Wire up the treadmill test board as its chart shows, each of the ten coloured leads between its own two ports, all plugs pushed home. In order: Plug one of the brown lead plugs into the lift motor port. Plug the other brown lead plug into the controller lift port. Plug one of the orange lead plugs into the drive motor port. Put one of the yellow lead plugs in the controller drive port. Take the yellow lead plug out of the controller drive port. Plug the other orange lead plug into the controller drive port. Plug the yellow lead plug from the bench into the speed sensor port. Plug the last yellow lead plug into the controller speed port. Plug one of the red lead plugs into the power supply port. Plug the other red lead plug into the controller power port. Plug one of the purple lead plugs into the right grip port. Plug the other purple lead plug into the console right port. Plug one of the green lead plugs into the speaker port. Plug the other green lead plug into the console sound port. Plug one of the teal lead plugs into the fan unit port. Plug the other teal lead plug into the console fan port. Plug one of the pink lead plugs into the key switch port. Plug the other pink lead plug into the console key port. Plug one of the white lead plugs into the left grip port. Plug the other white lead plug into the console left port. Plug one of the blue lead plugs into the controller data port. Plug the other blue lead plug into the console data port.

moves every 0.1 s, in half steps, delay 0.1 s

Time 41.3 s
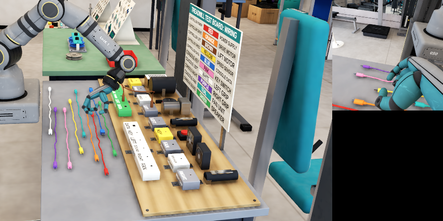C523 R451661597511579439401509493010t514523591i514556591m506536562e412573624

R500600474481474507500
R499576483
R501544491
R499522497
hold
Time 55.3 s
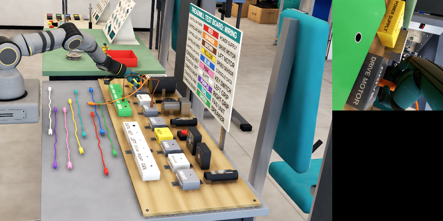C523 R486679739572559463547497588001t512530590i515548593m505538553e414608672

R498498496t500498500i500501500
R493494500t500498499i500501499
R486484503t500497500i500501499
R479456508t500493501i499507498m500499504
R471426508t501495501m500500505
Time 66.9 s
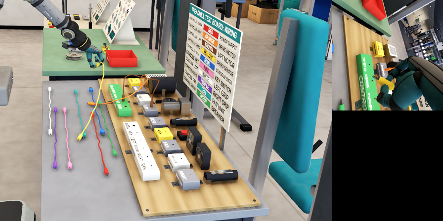C523 R437653718531594484564492576001t515529589i515547591m506538552e355560673

R548542518447480441500e538538564
R549548516449482442500
R559554516455484448500
R569560518463486458500
R575564516473490471500
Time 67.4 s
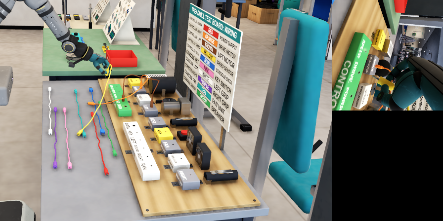C523 R449660722567564463551497586001t515529589i516548591m506538552e362568687

R571566514483494482500
R555564506
R537556502
R517544499
R507530497
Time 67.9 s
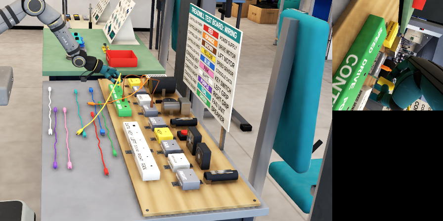C523 R462672725575552460547500588001t515529589i516548591m506538552e373583695

Rt502516491i503484490
Rt501512494i502488493m500501499
R499502497t501508496i502491495
hold
Rm500499500
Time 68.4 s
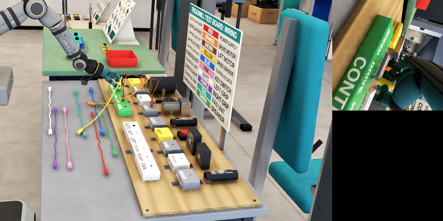C523 R462675725575552460547500588002t515528590i518548592m506539552e374586695

hold
Rm500499501
Rm500500501
R501500498501500498500
R501502498505500496500t502509496
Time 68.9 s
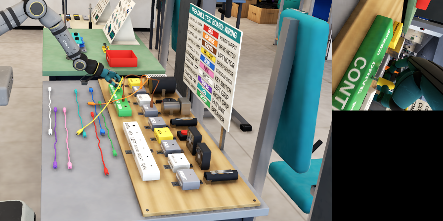C523 R462675725575553460547500588001t515528590i520547592m506538552e374586695

R501506498509500494500
R499510497
R498512496t503511495i498488493
R495514497t504513494i499487491
R492512497t505515492i500485489
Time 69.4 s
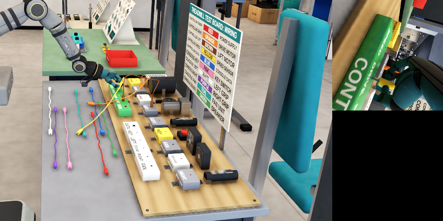C523 R463675725576552462547495588001t514529589i519547591m506538553e375587694

R492512497t505517490i502484488
Rt506519489i504483488
Rt506520489i504482488
hold
hold
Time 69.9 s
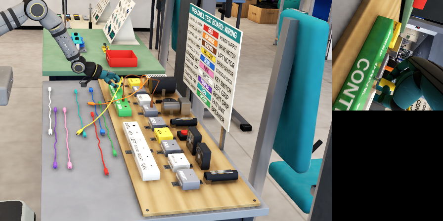C523 R462676724577552462547495588001t513529589i516547591m506538553e375587694

R500504500
R503500499
R504494500500500500500
R504492500
R504492500
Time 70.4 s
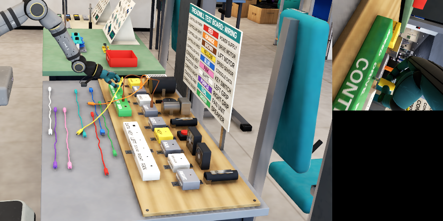C523 R462675724576552462547495588001t514529589i516547591m506538553e375587694

Rt505518489i504483488
Rt504514492i503487491m500500499
Rt502510495i502491494
Rt501508497i502492496
hold
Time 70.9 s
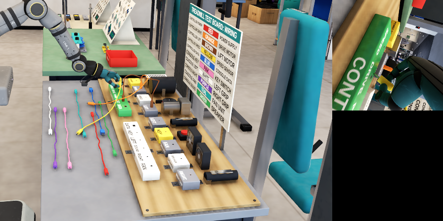C523 R462675725577552462547495588001t518529590i515548591m506538552e375586694

Rt499508496i501491495
hold
hold
hold
hold
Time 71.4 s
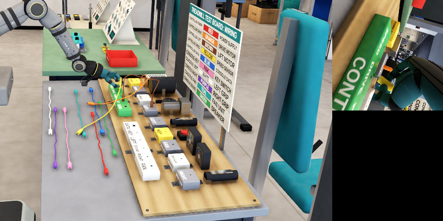C523 R462675725577552462547495588002t518528590i515548591m506538552e375586694

hold
hold
hold
R500498500489500498500
R500498500477500495500
R500498500468500491500
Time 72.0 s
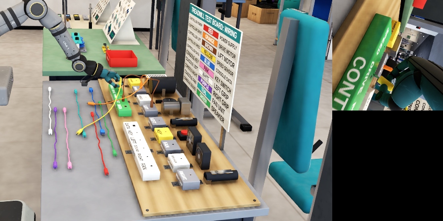C523 R462674725577551461547496588002t517528590i515548591m506538552e375586695

R500498500466500490500
R498498499475500494500
hold
hold
hold
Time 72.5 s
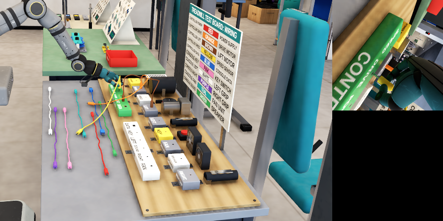C523 R462674725579539453547510587002t517528590i515548591m506538552e372588700

R501500498
hold
R501504498498500499500t499509496m500500501
R501508498
R501512498
R501514498
R499512497
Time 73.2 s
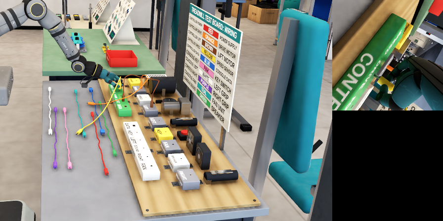C523 R462675725579538452548511587002t517528590i515548591m506538553e372589701

hold
hold
hold
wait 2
R498506499e505504496
R496512500t499508496i502490494e507508497
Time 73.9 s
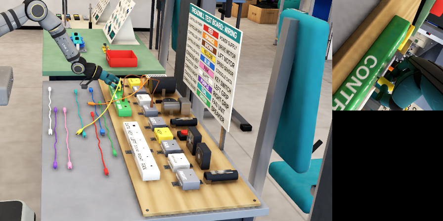C523 R462677724579538452548511587002t517528590i515548591m506538553e373590701

R496518500
R497520498
R497520498t501511495i503488492
R499512497t502513494i503487491
R499504497t503515493i504485490
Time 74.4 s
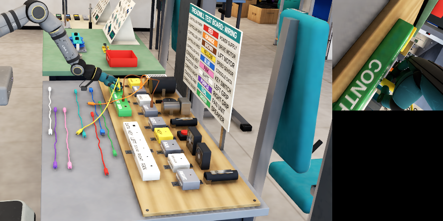C523 R462679725579538452548510587002t514528589i515548591m506538553e374592701

R501498498t504517492i504484489
Rt504519490i504482487
R501498498t504519489
Rt503519489i504481486
hold
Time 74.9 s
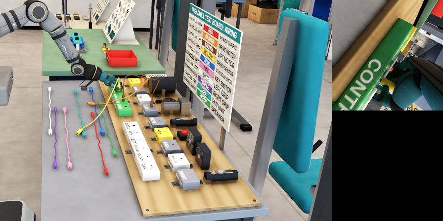C523 R462678725579538452548511587001t514529589i516548591m506538553e374591701

hold
R499502494498496499500
R500506493498490499500
R498508492500478500500
R497512493500470500500
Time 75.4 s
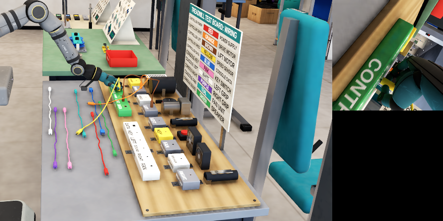C523 R462678725580538453547511588001t514529589i516548591m506538553e374591701

R497514493
R497516493499494502500
R499516494499514502500
R499516494498528503500
R499516494498534503500
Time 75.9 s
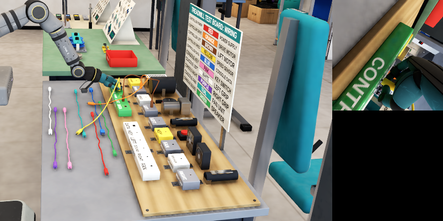C523 R462679725585537463536510593000t513530589i516548591m506538553e375591698

R499514494499532502500
R499508494499514502500
R498504496499496502500
R499504494499488502500
hold
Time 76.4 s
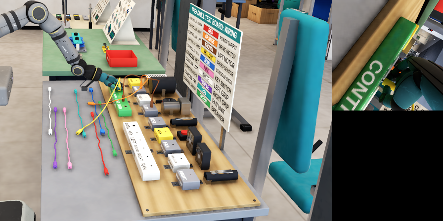C523 R462679724577537449552510585000t512530589i516548591m506538552e373593702

hold
hold
R496506495499500502500
hold
Rt506518490i504481486
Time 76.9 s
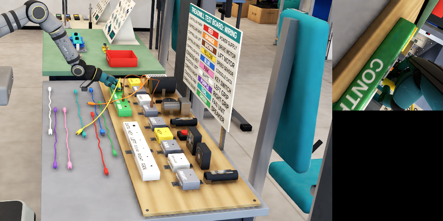C523 R462679724580537452547510587000t513530589i516548591m506538552e374592701

R498506496
Rt503510496i502489494
R499510497t499500500i500499500
Rt499499500i500501500
Rt499499500i500501500
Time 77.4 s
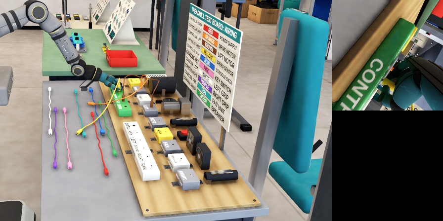C523 R462679724579538452548511587001t513529589i515549591m506538553e374592702

Rt500499499i500501499
Rt500498500i500502499
R498496499504500505500t500496500i500503499
R498486499515502514500i500503500
R500474500524502522500t500499499i500503500
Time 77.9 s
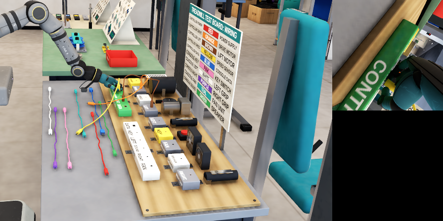C523 R462680724579538452547511587005t512526589i515551591m506538553e374592701

R500466500531502529500t501501500m500499503
R500466500533502530500t502501501i500501501m500499506
R498466499532502532500m500498506
R500472500525502525500t501499501m500500505
R500482500516502515500m500500504
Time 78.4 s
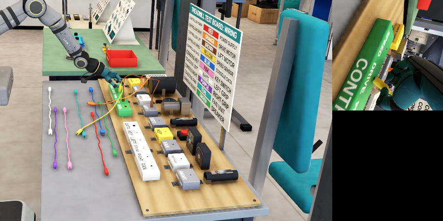C523 R461675725569561461547503588008t514525590i515555592m506536558e374584694

R500492500507500507500i499500500
R501498498
Rt501505500i500495500m500500501
hold
Ri501495500
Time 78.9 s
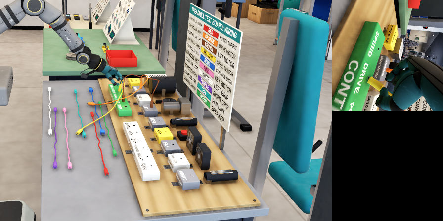C523 R461673725564568465548500588008t514524590i515554592m506536562e374582690

hold
Ri500499500
Rt500501500
Rt500500499i500497499
Rt500501500i500500499
Ri500501500
hold
R501502498t500504500i501496500
R500508500t500504500
